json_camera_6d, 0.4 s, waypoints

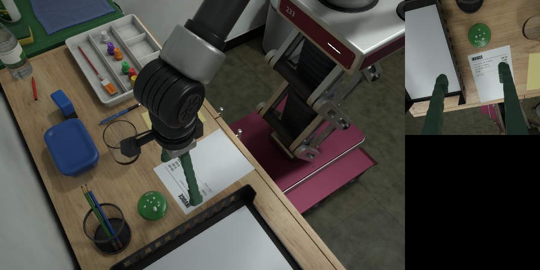R -42 83 704, 1 54 84, -54 -71 46, 96. Camera 799, 0 -55 -84
{"arm": {"position": [-0.042, 0.083, 0.704], "rotation": [-0.843, 0.457, -0.284, -0.538, -0.707, 0.459], "gripper": 0.096}}

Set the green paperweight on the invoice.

{"arm": {"position": [-0.113, 0.133, 0.767], "rotation": [-0.843, 0.458, -0.282, -0.538, -0.707, 0.459], "gripper": 0.096}}
